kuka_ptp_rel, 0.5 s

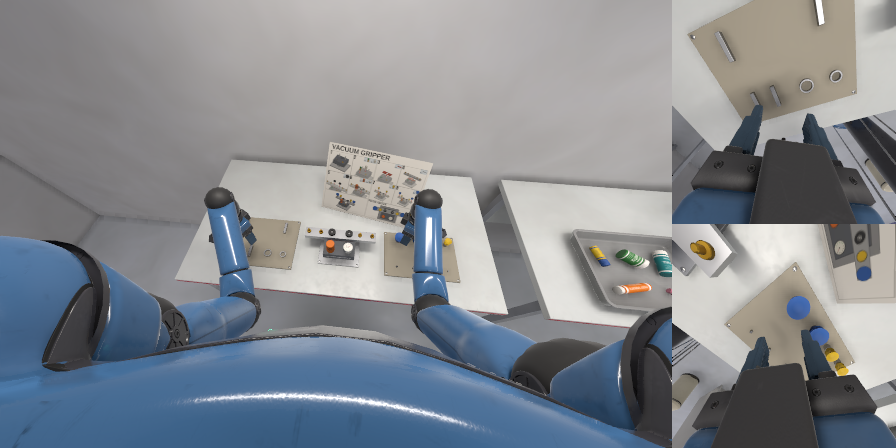R joints 1 15 88 0 -104 -65, 528 -225 123, -1 1 -100, 89 -45 -1, 48. L joints 24 10 99 0 -109 -54, 458 383 143, 0 0 -100, -50 -87 0, 59. Torso joints 834. Base. Head 6 59. Camera 98 7 894, 51 5 -86, 10 -99 0

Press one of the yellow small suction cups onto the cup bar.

R: PTP_REL {A1 11.48, A2 6.41, A3 -14.73, A4 0.27, A5 8.50, A6 -30.84}
L: PTP_REL {A1 -0.03, A2 -0.02, A3 0.05, A4 -0.01, A5 -0.02, A6 0.03}
